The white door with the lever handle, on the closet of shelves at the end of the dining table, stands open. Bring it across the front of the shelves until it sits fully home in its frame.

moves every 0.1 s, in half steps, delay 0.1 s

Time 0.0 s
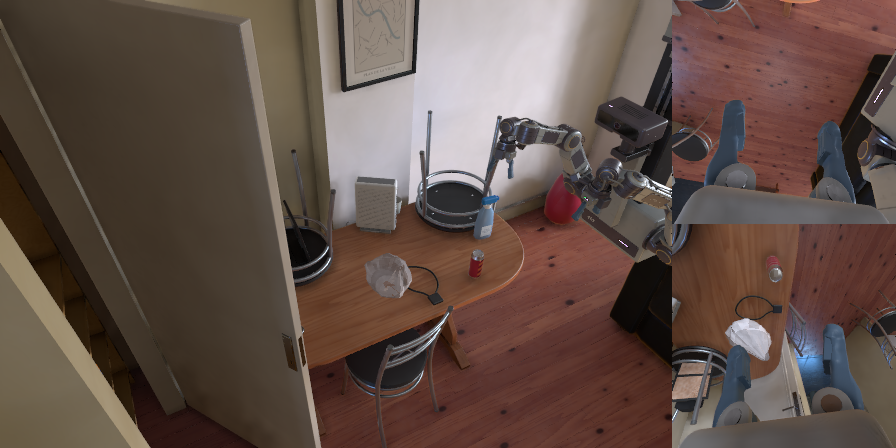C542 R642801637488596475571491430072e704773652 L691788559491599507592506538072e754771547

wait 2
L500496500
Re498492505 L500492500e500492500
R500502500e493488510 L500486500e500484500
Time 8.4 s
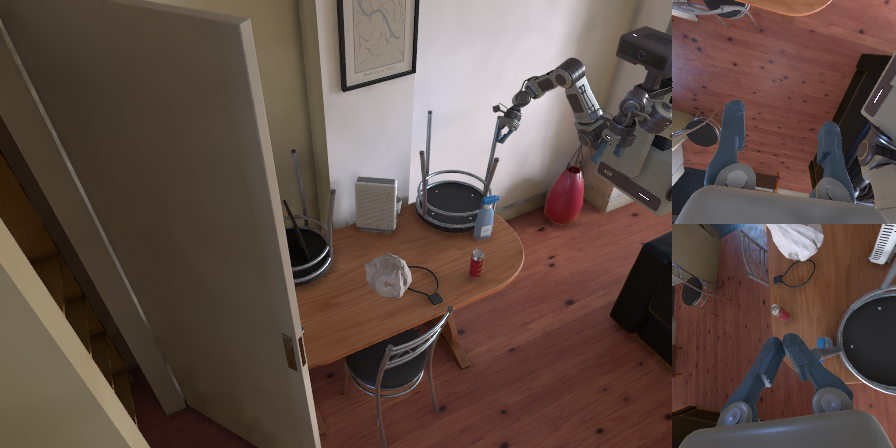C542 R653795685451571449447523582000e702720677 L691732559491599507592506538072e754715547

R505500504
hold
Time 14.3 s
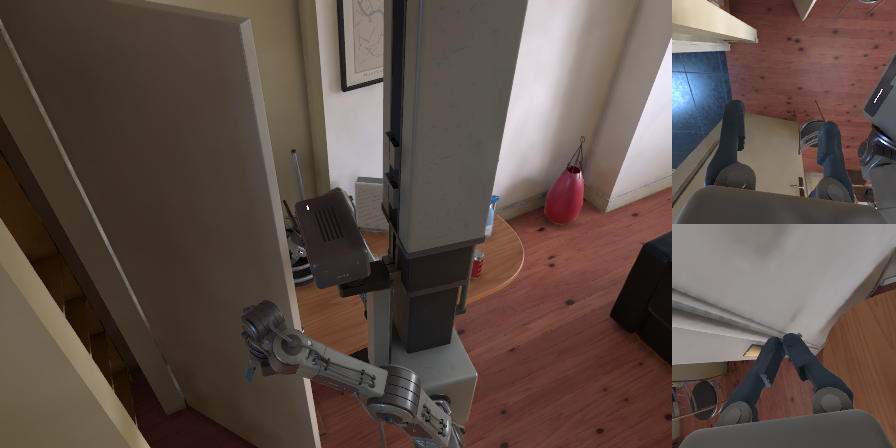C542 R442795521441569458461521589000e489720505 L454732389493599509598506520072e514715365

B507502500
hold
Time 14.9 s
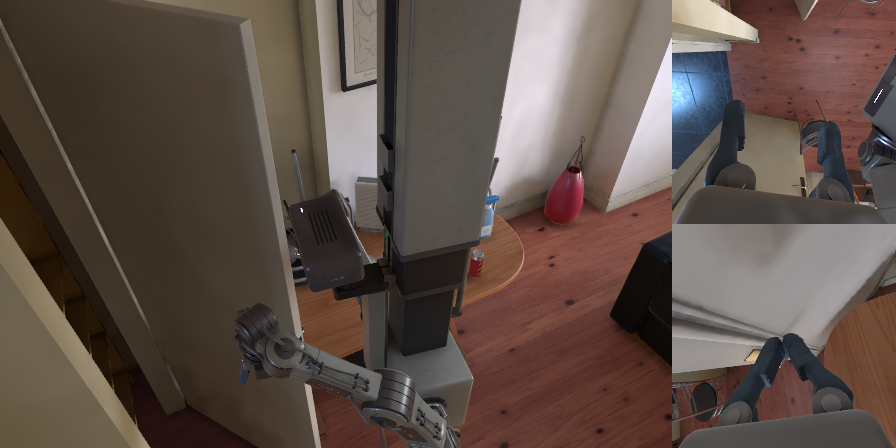C542 R441795520441569458461521590000e486720503 L452732388493599509598506520072e512715364

E453551
E422586
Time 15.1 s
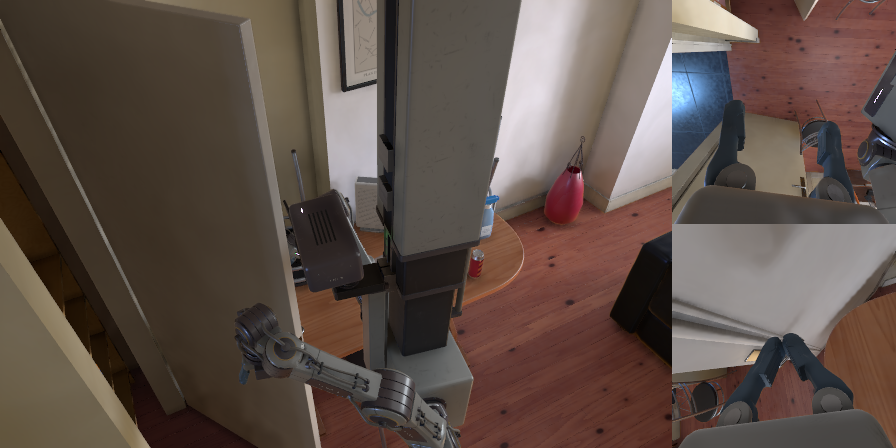C542 R440795520441569458461521590000e486720503 L452732388493599509598506520072e512715364

E399611
E392619
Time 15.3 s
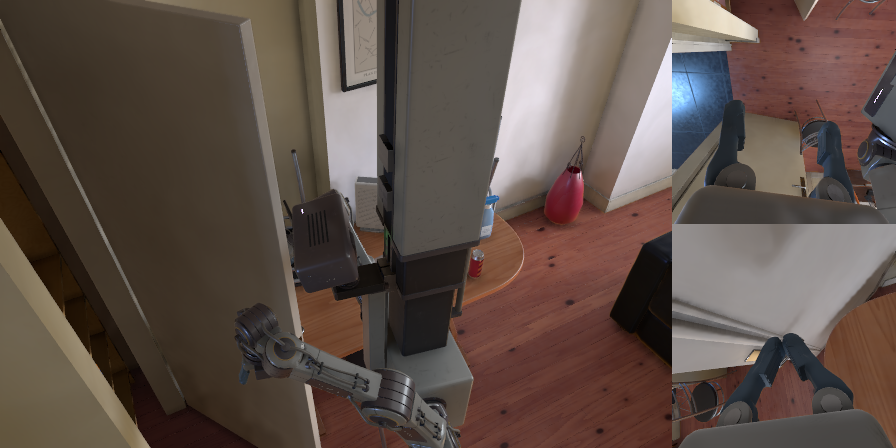C542 R440795520441569458461521590000e486720503 L452732388493599509598506520072e512715364

E404606
E431576
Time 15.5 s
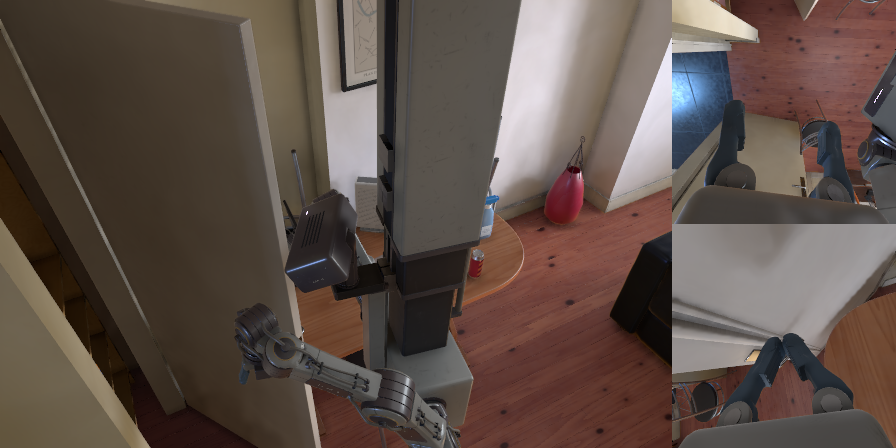C542 R440795520441569458461521590000e486720503 L452732388493599509598506520072e512715364

hold
hold
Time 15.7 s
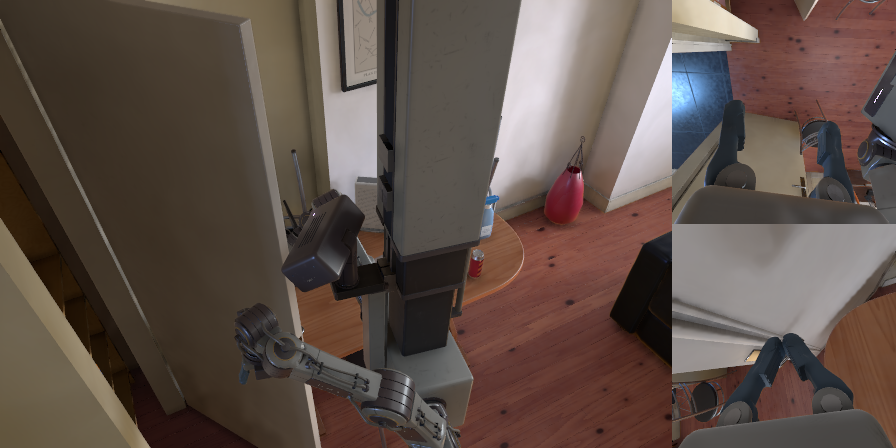C542 R440795520441569458461521590000e486720503 L452732388493599509598506520072e512715364

hold
hold
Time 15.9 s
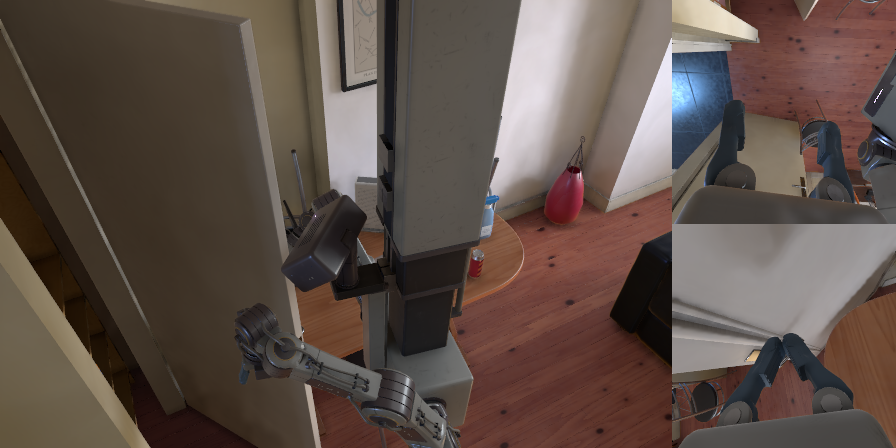C542 R440795520441569458461521590000e486720503 L452732388493599509598506520072e512715364

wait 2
R497500497
R483502485
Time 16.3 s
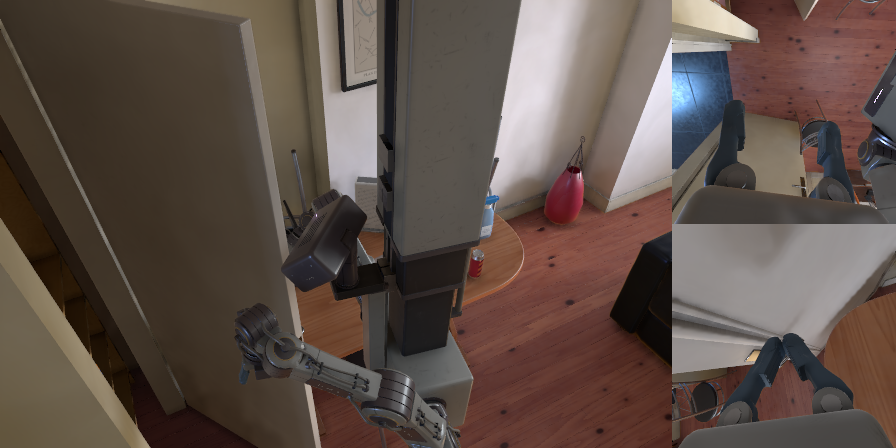C542 R440795520441569458461521590000e486720503 L452732388493599509598506520072e512715364

R464502471500502500500
R442504454500504500500
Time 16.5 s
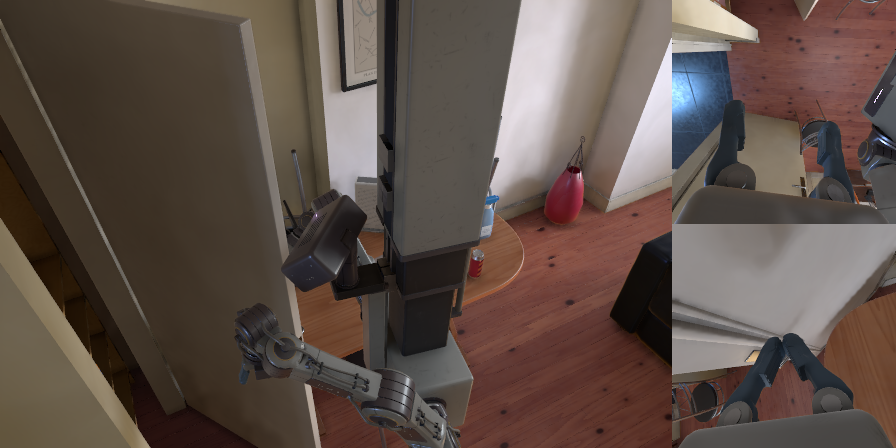C542 R440795519441569458461521590000e486720503 L452732388493599509598506520072e512715364

R427504443500506500500
R426504442500506500500
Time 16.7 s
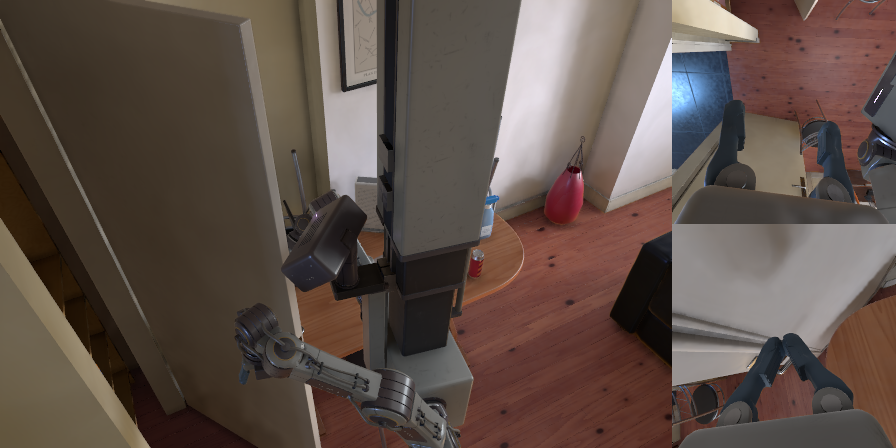C542 R436796516441569458462522590000e484720501 L452732388493599509598506520072e512715364

R429504443
R442502448501506502500
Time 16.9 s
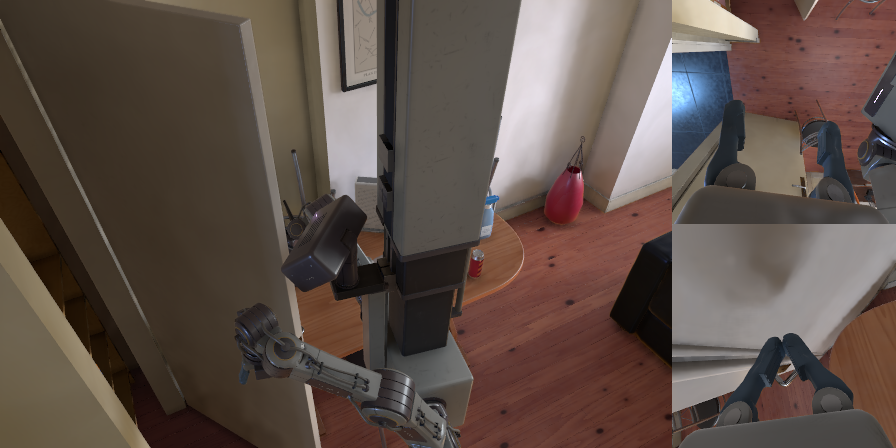C542 R430796512441569459463522590000e482720497 L452732388493599509598506520072e512715364

R451502449
R456500445501506502500
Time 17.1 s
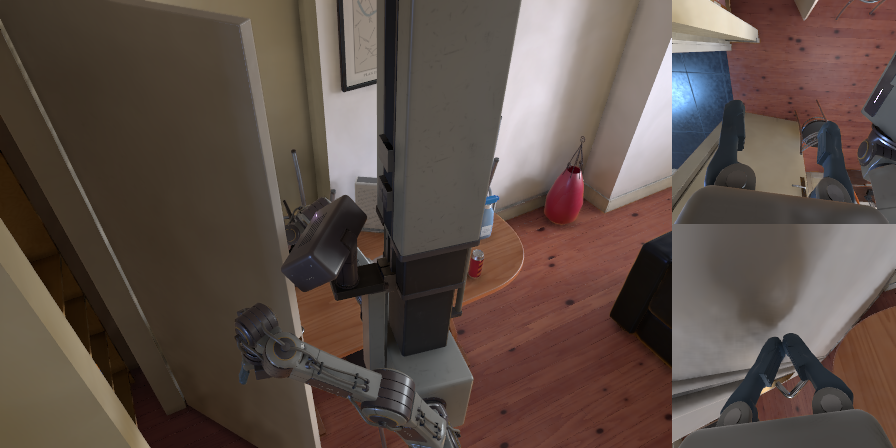C542 R425796507440569460464521591000e480720494 L452732388493599509598506520072e512715364

R454500435498506501500
R447500422498508501500
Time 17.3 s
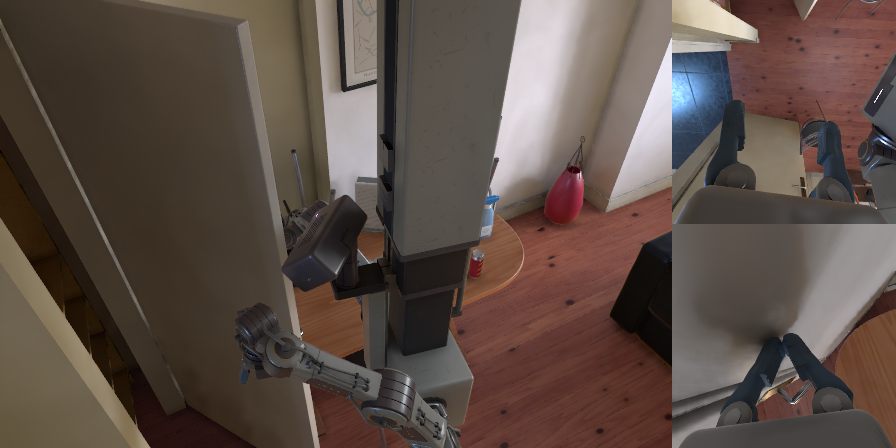C542 R422797504439569461465521591000e479720491 L452732388493599509598505520072e512715364

R441500414498510501500
R430500403499510503500
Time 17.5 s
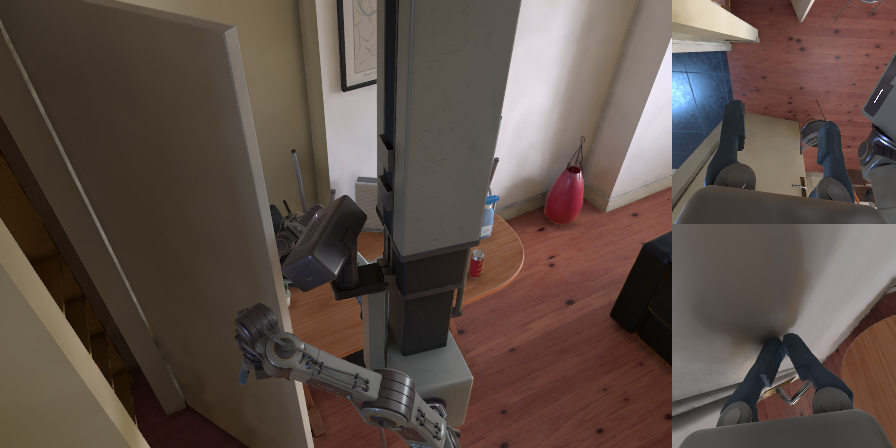C542 R418796498439569462467521592000e477720486 L452732388493599509598506520072e512715364

R419498393499512503500
R411498387499512503500
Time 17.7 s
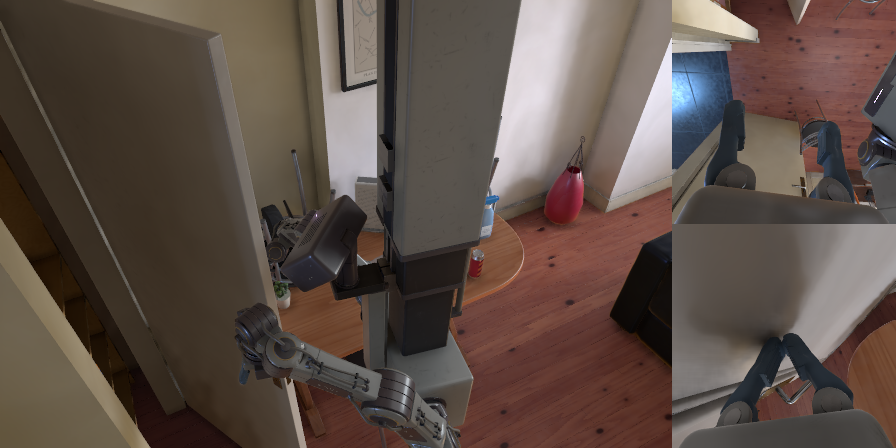C542 R413796492437569464470522593000e476720481 L452732388493599509598506520072e512715364

R406498385499512503500e478526405
R400498387497512503500
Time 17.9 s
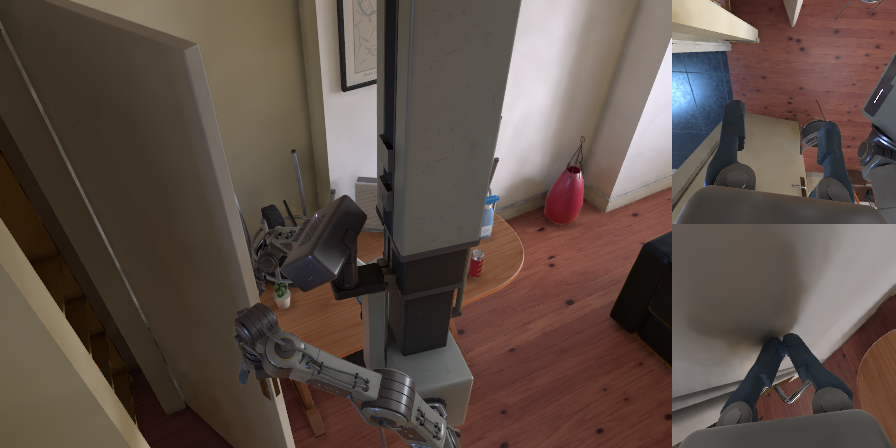C542 R407796483436569466473522594000e475721474 L452732388493599509598506520072e512715364

R397498391498512505500
R392498395498512505500
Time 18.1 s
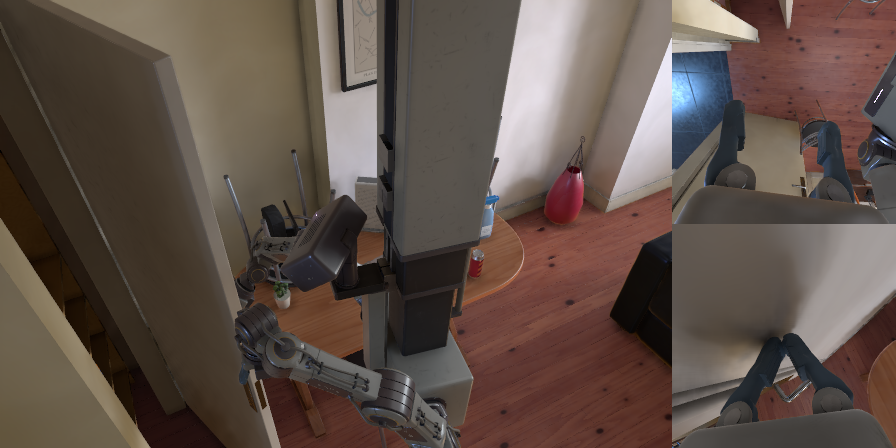C542 R399796475435568468476522595000e473724467 L452732388493599509598506520072e512715364

R389498398499514507500
R387498404497514508500
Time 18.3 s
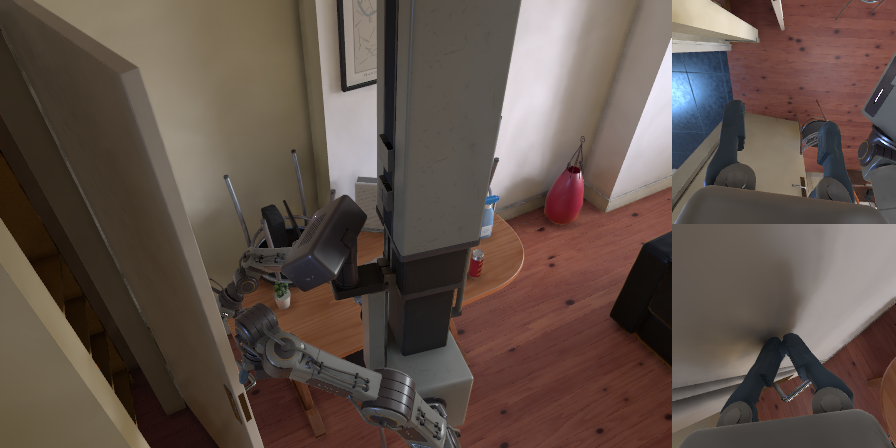C542 R391796467433568469478522595000e471727462 L452732388493599509598506520072e512715364

R386496411497514510500
R392496421496512510500
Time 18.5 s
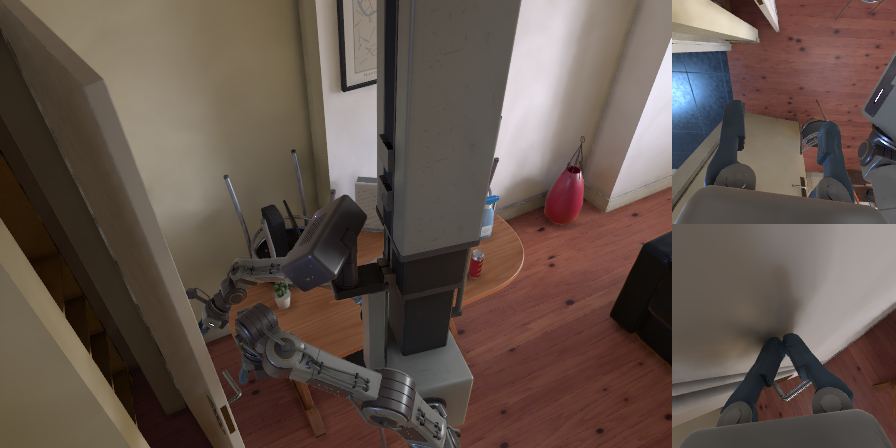C542 R382797459431567471481522596000e468730458 L452732388493599509598506520072e512715364

R398496431497512510500
R410496444497510508500
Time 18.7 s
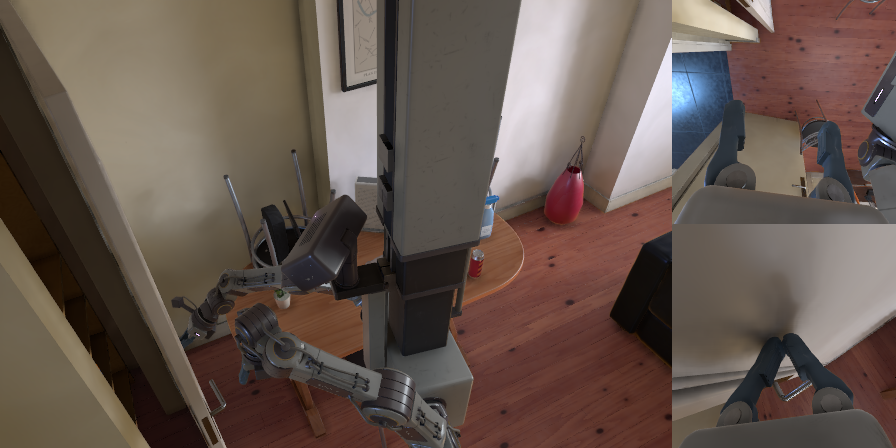C542 R376797454429565473483522596000e465734457 L452732388493599509598506520072e512715364

R420496453497510508500
R430496462497508508500
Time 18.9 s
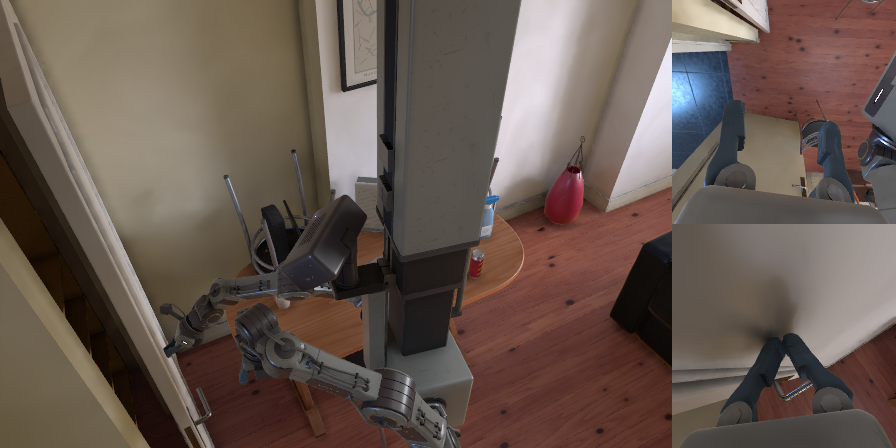C542 R366796448427563474486523596000e462739456 L452732388493599509598506520072e512715364

R438496469499506507500
R446496474499506507500
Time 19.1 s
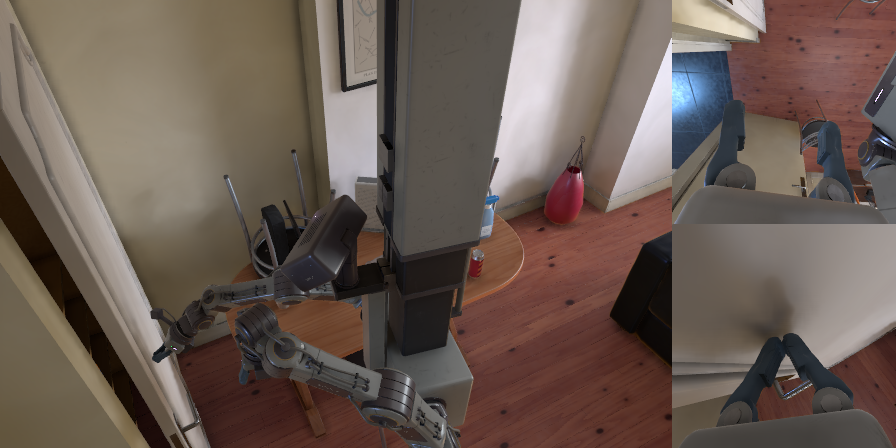C542 R361796444425562475488524596000e459743457 L452732388493599509598506520072e512715364

R450496479
R458498482500504504500
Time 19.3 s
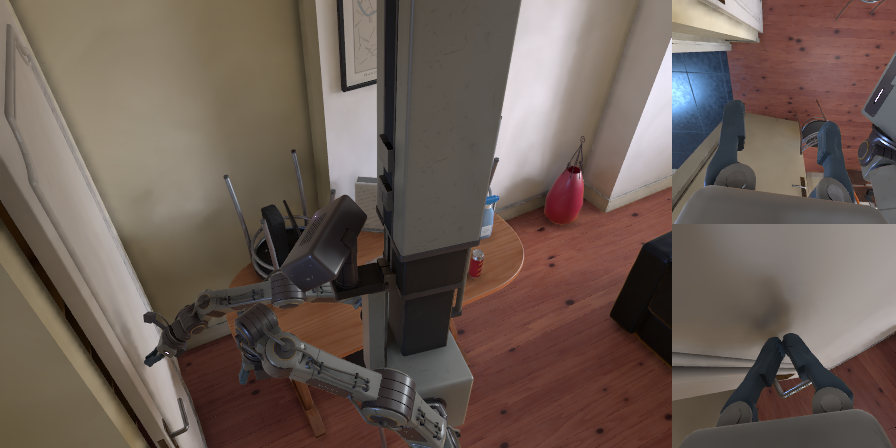C542 R356796442424561476489524596000e456747457 L452732388493599509598506520072e512715364

R463498485500504504500
R468498489
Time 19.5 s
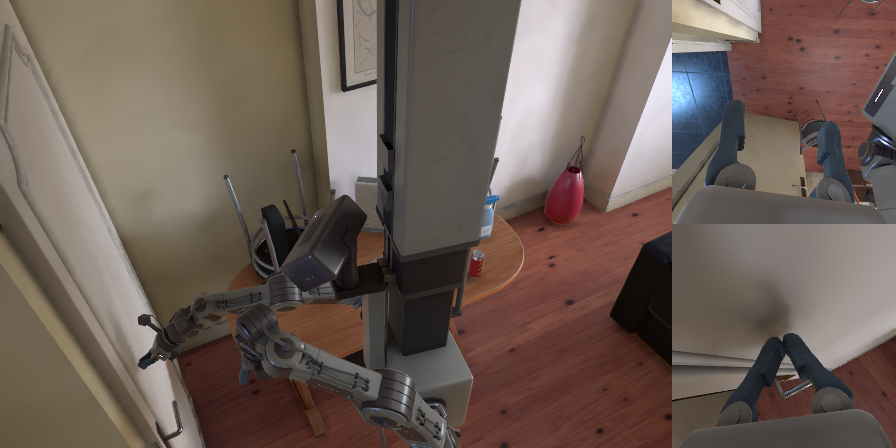C542 R353796440423560477490524597000e454751458 L452732388493599509598506520072e512715364

R472498490
hold
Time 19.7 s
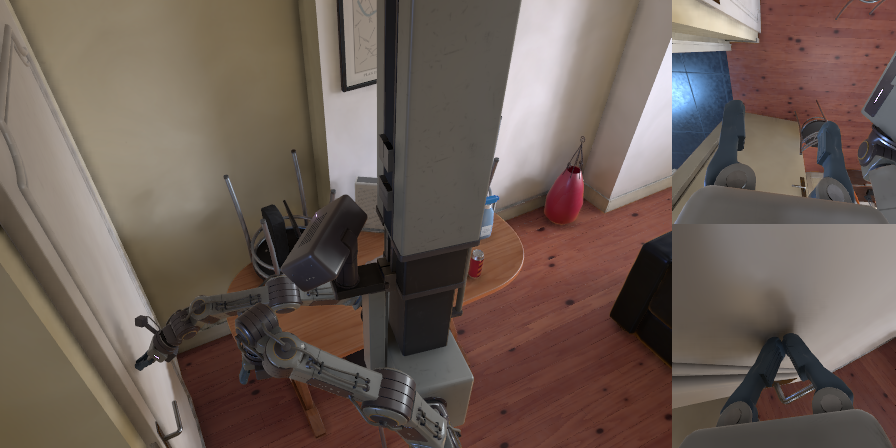C542 R352796439423560478491524597000e453753459 L452732388493599509598505520072e512715364

R473498492
hold
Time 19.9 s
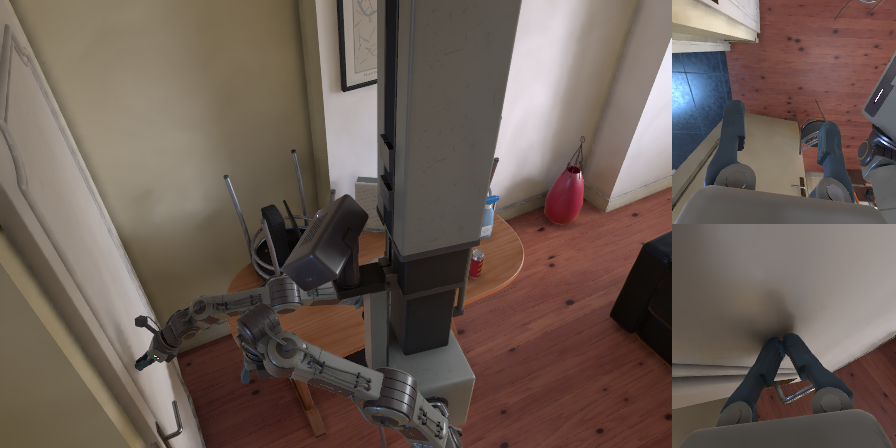C542 R351796439423560478491524597000e453755460 L453733388493599509598505519072e512715364

hold
hold
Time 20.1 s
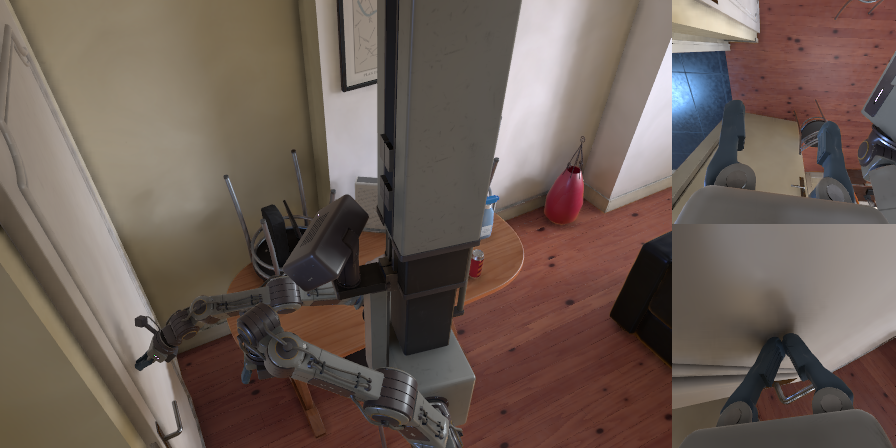C542 R351796439423560477490524597000e453755460 L453733388493599509598505520072e512715364

hold
R490494497
R511490506501502502540
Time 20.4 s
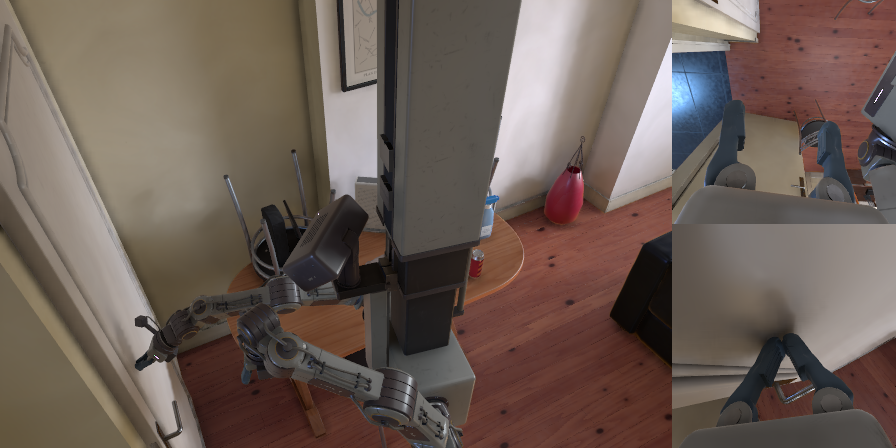C542 R351796439423560477490524597000e453755460 L453733388493599509598505520072e512715364

R543484521501502502540
R577478535501502502540
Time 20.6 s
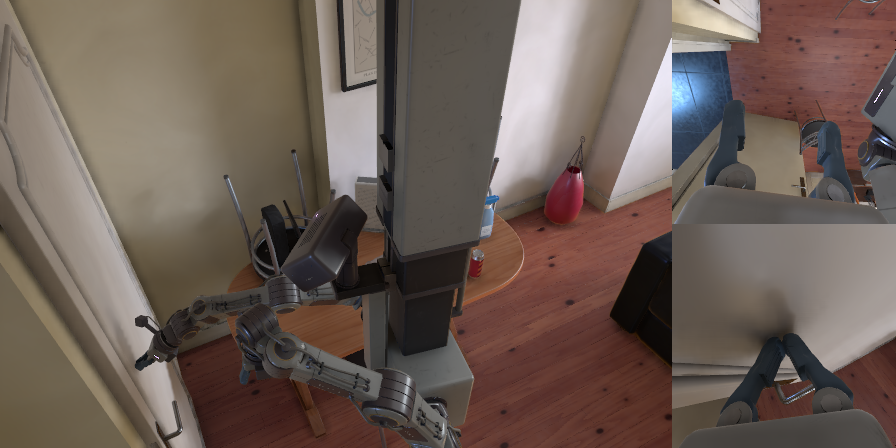C542 R352795439422559477490524597000e453753459 L452732388493599509598505520072e512715364

R606482554500502500540e575390478
R613480555500502500540e578390501
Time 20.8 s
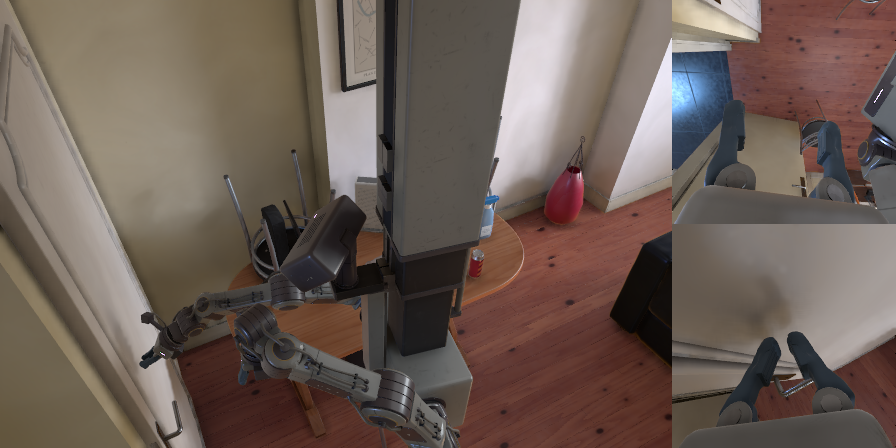C542 R358794442422559478490524597012e457746456 L452732388493599509598505520072e511715363

R601482547500500500540e568406518
R584486537502500499540e555428519
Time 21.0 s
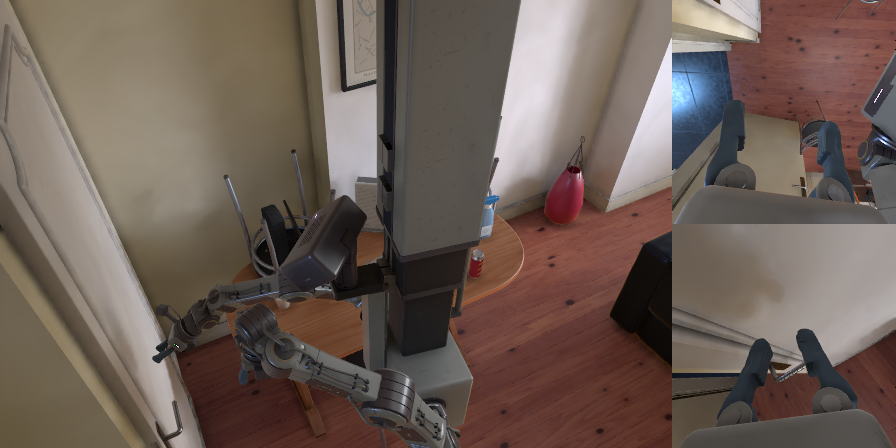C542 R366792446422558478491524597030e463738455 L452732388493599509598505520072e511715363

R557492522501498497538e538456513
R531496513
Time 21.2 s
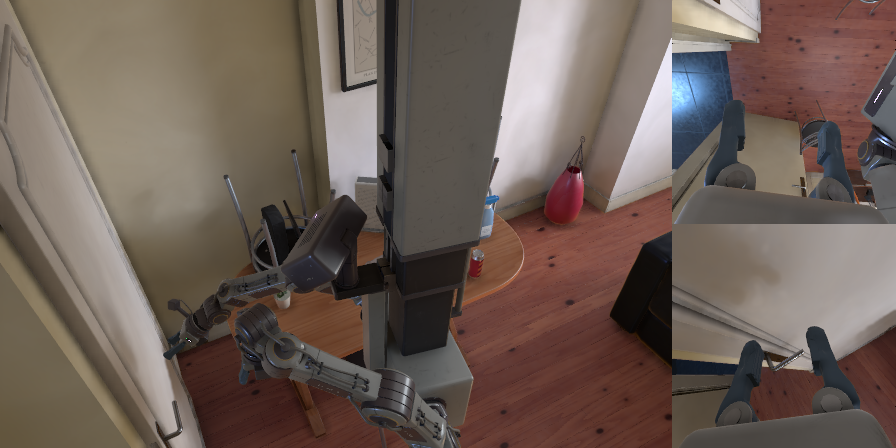C542 R373791449422558478491524597048e468731457 L452732388493599509598505520072e511715364

hold
hold
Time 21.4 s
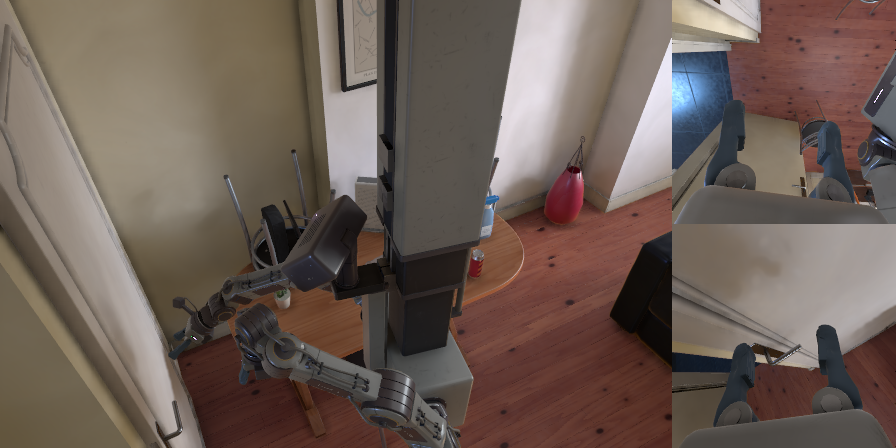C542 R375791450422559478490524597066e470729457 L452732388493599509598506520072e512715364

hold
hold
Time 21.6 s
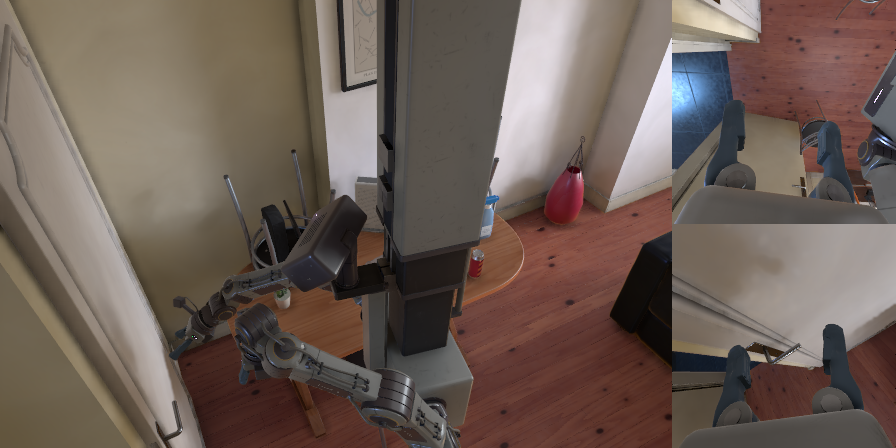C542 R375791450422559478490524597072e470729457 L452732388493599509598506520072e512715364

hold
hold
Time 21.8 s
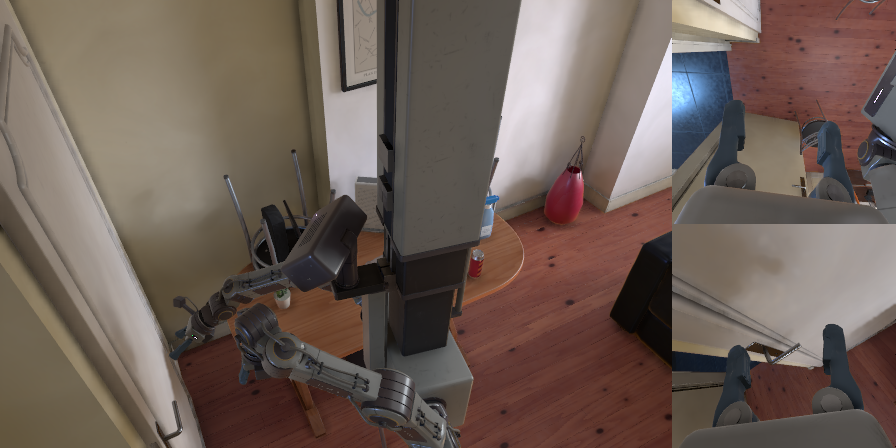C542 R375791450422559478490524597072e470729458 L452732388493599509598506520072e512715364

hold
hold
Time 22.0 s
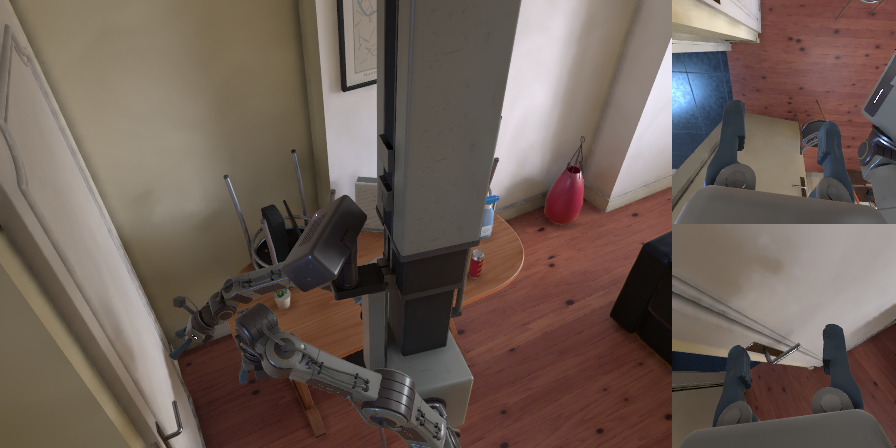C542 R375791450422559478490524597072e470729458 L452732388493599509598506520072e512715364

hold
hold
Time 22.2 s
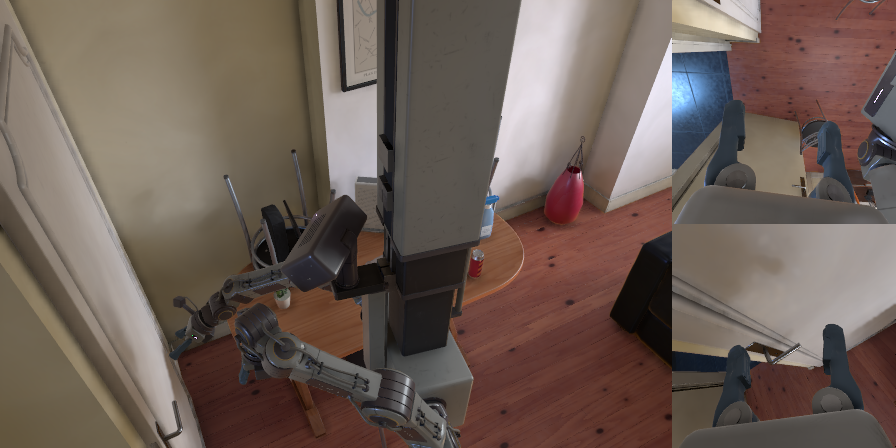C542 R375791450422559478490524597072e470729458 L452732388493599509598506520072e512715364

done
